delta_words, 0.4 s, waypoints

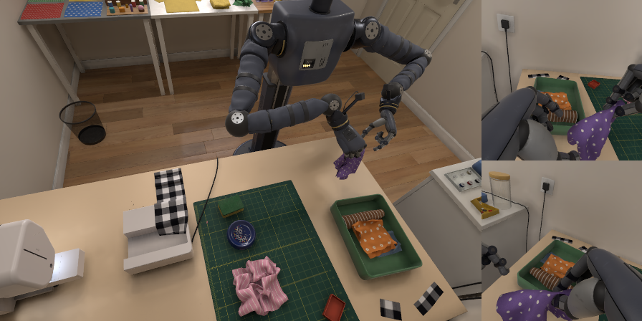R 477 663 535, 45 89 5, 38 -14 -91, 0, tips 13 36 125, 17 49 125, 6 45 63, -10 43 56, -22 42 51. L 560 672 603, -63 68 -37, -45 6 89, 36, tips 15 -11 124, 15 -82 125, 7 -44 74, -10 -40 66, -21 -39 59. Base. Camera 1677, 6 81 58, 100 -8 0

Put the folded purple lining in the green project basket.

R right 0 open 1t504525490i504477488m500500500r500500500l500500500 L left 20 down 8 near 9 ccw 2 open 1t500500500i500500500m500500500r500500499l501500500 B500500500
